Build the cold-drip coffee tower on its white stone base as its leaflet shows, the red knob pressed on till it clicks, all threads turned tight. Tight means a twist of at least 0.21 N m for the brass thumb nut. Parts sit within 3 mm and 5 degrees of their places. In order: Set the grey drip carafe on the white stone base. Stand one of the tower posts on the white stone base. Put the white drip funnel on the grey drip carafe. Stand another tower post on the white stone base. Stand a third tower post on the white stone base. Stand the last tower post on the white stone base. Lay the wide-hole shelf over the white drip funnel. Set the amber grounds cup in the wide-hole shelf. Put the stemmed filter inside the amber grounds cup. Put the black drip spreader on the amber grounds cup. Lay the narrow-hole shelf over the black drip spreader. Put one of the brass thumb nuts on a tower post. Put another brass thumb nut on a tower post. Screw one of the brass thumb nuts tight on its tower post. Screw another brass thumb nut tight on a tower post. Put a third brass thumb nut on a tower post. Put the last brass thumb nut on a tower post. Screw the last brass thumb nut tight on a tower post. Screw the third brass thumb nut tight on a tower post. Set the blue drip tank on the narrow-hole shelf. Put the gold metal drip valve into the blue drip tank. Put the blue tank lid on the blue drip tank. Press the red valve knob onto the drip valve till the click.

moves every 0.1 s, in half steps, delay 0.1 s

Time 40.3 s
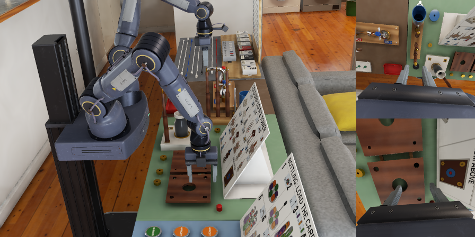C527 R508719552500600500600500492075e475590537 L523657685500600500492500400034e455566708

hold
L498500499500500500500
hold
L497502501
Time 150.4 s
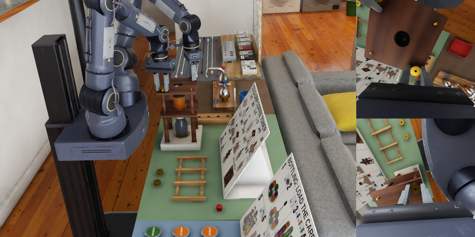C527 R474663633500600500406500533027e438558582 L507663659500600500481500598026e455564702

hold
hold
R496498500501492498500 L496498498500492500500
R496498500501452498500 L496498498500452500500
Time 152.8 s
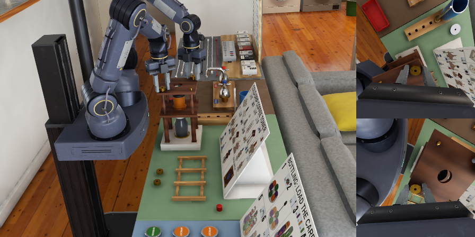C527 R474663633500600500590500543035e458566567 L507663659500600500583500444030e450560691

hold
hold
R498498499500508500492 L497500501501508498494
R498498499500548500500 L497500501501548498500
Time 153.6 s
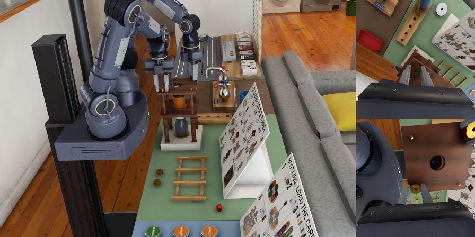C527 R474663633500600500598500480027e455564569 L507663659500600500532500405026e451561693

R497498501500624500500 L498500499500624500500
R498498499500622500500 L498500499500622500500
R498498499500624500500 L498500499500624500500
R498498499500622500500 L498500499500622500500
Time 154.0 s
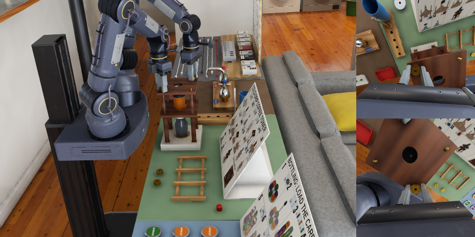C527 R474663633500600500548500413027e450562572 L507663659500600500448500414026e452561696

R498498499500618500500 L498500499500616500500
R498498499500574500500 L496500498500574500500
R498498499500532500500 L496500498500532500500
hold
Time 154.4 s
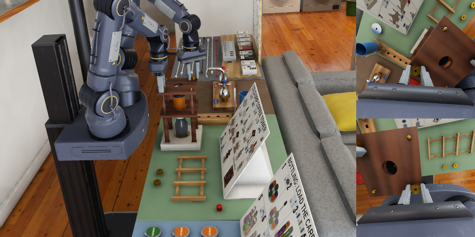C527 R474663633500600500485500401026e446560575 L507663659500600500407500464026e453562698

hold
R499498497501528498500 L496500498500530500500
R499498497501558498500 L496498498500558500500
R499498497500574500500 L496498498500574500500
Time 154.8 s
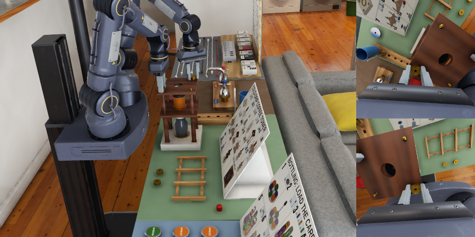C527 R474663633500600500472500404026e446560575 L507663659500600500403500477026e453562698

R499498497500572500500 L496498498500570500500e501500498
R498498499500546500504 L496500498500546500500
R496498500500520500500
R496498498500504500490
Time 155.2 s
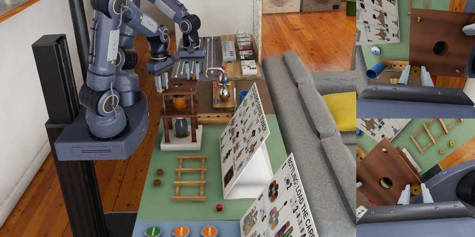C527 R474663633500600500438500422027e443560577 L507663659500600500401500515027e453562698

L498498499500502500492
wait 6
R497498501500502500511 L498498499500502500511
hold
hold
hold
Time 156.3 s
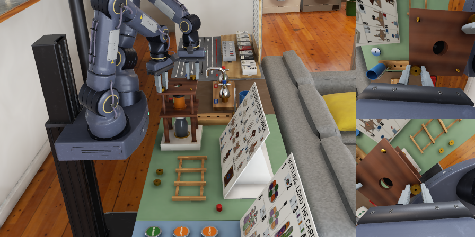C527 R474663633500600500437500422027e443560577 L507663659500600500401500516031e453562698

L496500500
hold
R496498498
hold
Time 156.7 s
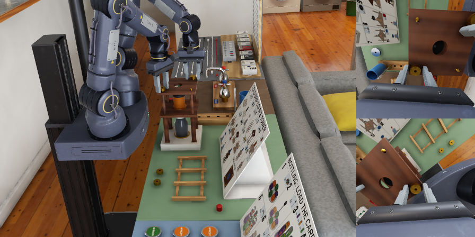C527 R474663634500600500437500423038e443559577 L506663659500600500401500516038e453562698

R498490499 L498490499
R498474499 L498474499
R493464496500496500500 L499468506
R486462492501492498500 L498472515
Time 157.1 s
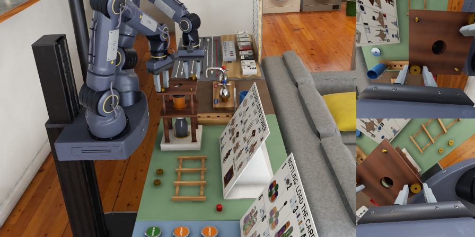C527 R474661633500600500437500423038e442559576 L506661659500600500401500516038e452562699

R474464481501480498510 L498482537
R461464463500462500500 L495492563
R455470441497444501500 L492500585
R461482421498430499500 L486506595
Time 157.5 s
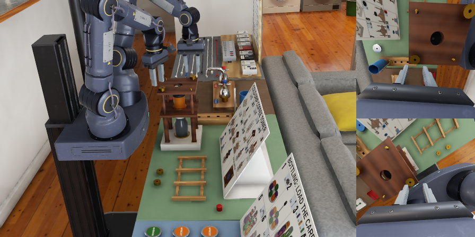C527 R470653629500600501449501414038e436559568 L506657667500600500401500516038e447562702

R470498406500418500500 L485512601
R481514394500408500500 L485520606
R491530392498402499500 L493522604
R501544398498402499500 L500520598
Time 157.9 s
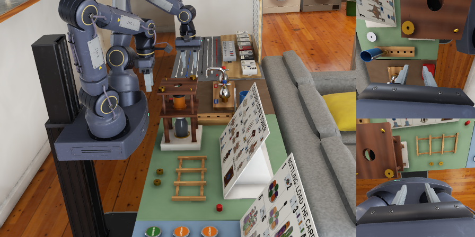C527 R464652611500600501502501400048e423561552 L504660687500600499401500516038e439562707

R507556404497402501500 L505514585
R512566413497404501500 L506508560
R515574419498404499500 L503504536
R516582425498402499500 L500500516
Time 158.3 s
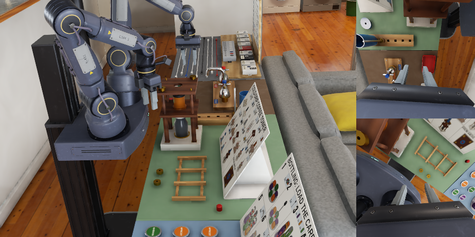C527 R465663592500600501565501424048e415563547 L505663705500600500401500516038e438562708

R515590431498402499500
R514594441498404499500
R510600448499404497500
R509604455499406497500
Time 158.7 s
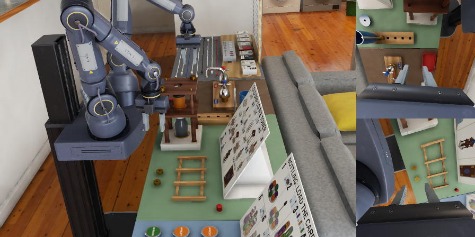C527 R468681578499600501598501483048e427561552 L505663707500600500401500516038e439562708

R504600463499416497500
R498592474498426499500
R494588483500434500500
R488578489500444500500e649568639
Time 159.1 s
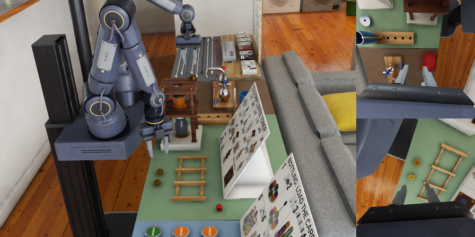C527 R469701570500600500591500542048e456566558 L505663707500600500401500516038e439562708

R483570489500454500500e636588659
R484556487499466497500e603594623
R484548484499478497500e578588573
R486532488499488497500e550564537
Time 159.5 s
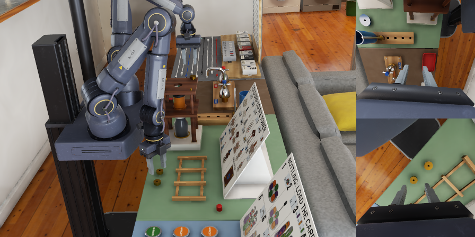C527 R467716568499600500571500570048e483583585 L505663707500600500401500516038e438562708

R492516493e524534518
Re506508506
hold
hold
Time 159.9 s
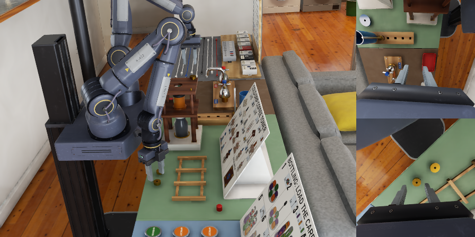C527 R465721566500600500567500574048e490592590 L505663707500600500401500516038e438562708

hold
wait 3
R498512504
R497524505
R497532505
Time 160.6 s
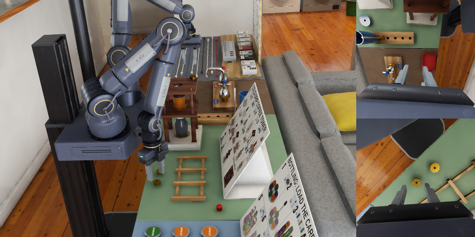C527 R465721567500600500567500574048e490593590 L505663707500600500401500516038e438562708

R499532502
R497528501
R498524499
R498516499
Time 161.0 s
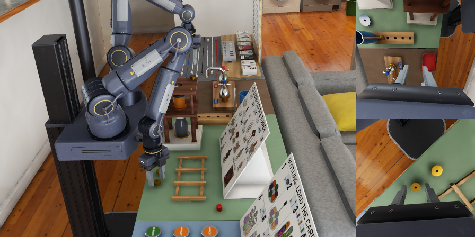C527 R465728567500600500567500574048e496603595 L505663707500600500401500516038e438562708

hold
hold
R498498499500500500469
hold
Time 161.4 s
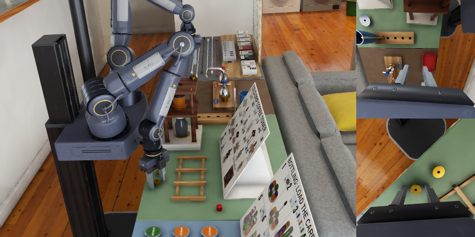C527 R465730567500600500567500574048e497606595 L505663707500600500401500516038e438562708

hold
hold
hold
hold
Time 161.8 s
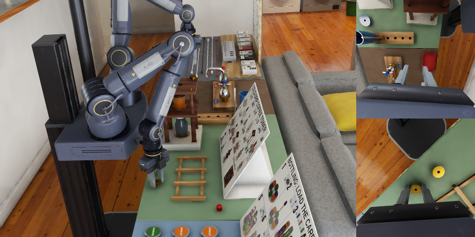C527 R465730567500600500567500574027e497605595 L505663707500600500401500516038e438562708

hold
hold
R499480502
R500458504
R505432521
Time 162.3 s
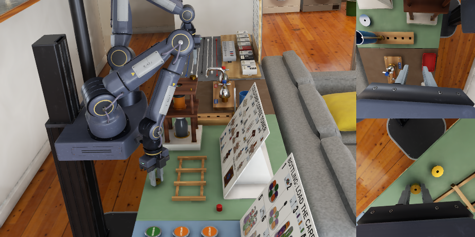C527 R465727568500600500567500574027e496604595 L505663707500600500401500516038e438562708

R510418535
R512416548
R513418551
R516416554
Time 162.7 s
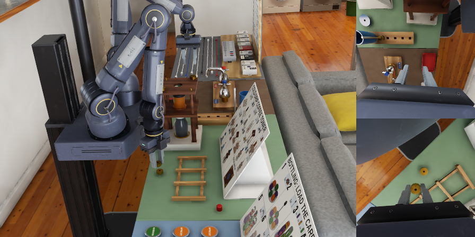C527 R468711576500600500567500574027e478578588 L505663707500600500401500516038e438562708

R519410556e376438370
R519406561e386460412
R513410564
R512410569
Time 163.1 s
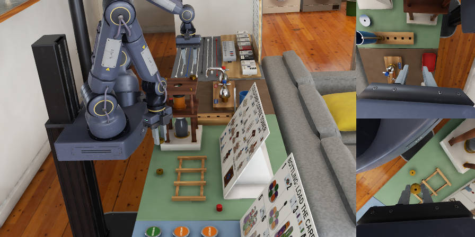C527 R471693588500600500567500574027e452564564 L505663707500600500401500516038e439562708

R511412570
R511410575
R510416574
R508418577
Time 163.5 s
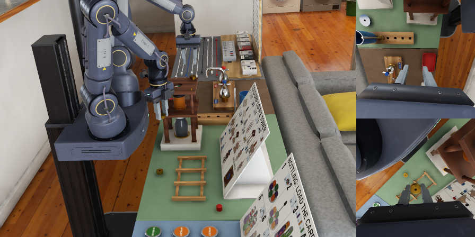C527 R474674602500600500567500574027e439561560 L505663707500600500401500516038e439562708

R507422582
R506426588
R505432594
R503442598
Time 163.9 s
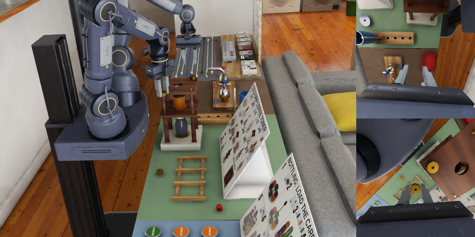C527 R476659619500600500567500574027e438560562 L505663707500600500401500516038e439562708

R501452601
R501466606
R500476607
R499488609e536510584
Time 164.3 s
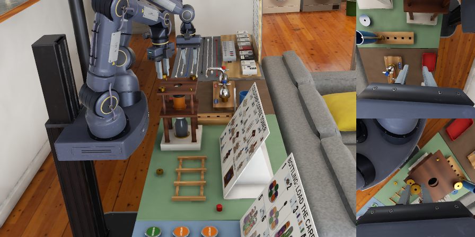C527 R476650640500600499567501574027e445560573 L505663707500600500401500516038e439562708

R499500605e531514585
R498510586
R498514561
R497510530
